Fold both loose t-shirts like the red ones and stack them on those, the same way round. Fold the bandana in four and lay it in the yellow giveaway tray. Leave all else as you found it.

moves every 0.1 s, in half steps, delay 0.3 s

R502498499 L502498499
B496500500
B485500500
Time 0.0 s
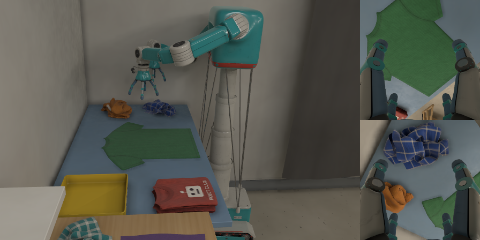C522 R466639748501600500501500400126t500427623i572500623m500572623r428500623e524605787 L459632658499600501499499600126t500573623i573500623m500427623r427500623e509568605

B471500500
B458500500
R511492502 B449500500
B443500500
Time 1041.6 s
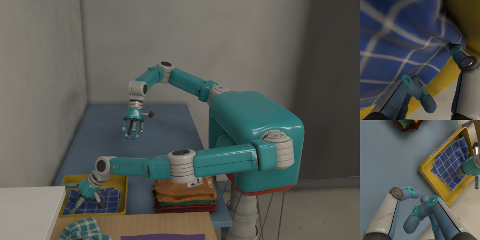C522 R457653562492591458404482479005t500492620i483500579m500510623r402500606e487602652 L414693497440580499497496400064t500568623i483500579m500490623r402500606e512632473

hold
L501498502
L500498504
L501498508
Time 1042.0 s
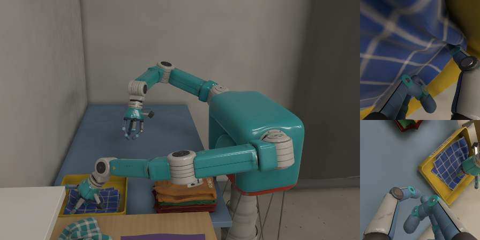C522 R457653562492591458404482479005t500492620i483500579m500510623r402500606e487602652 L414693497440580501496498400064t500567623i483500579m500490623r402500606e512633473

L501498513
L499498513
L497498514
L497498514
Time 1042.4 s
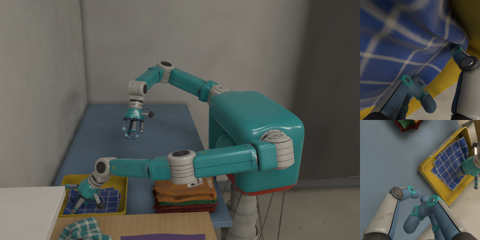C522 R457653562492591458404482479005t500492620i483500579m500510623r402500606e487602652 L414693498440580501497498400064t500568623i483500579m500491623r402500606e512633474

L499496513
L500496511
hold
hold
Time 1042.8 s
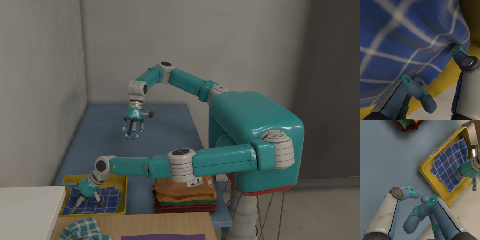C522 R457653562492591458404482479005t500492620i483500579m500510623r402500606e487602652 L413693501440580501497498400063t500568623i483500579m500492623r402500606e512634478

hold
hold
L501490502
L501484502
L502478499
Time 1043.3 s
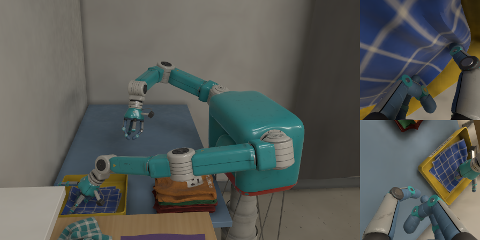C522 R457653562492591458404482479005t500492620i483500579m500510623r402500606e487602652 L413693502440580501497498400063t500568623i483500579m500491623r402500606e512634479

L502474499
L500470500
L501466502
L502462499e500472489
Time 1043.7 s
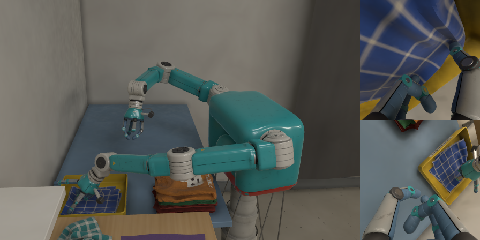C522 R457653562492591458404482479005t500492620i483500579m500510623r402500606e487602652 L413690502440580501497498400064t500568623i483500579m500490623r402500606e511633478

L504456499500502500500
L512448498499504498500
L521444494497508497500
L536438488494514496500
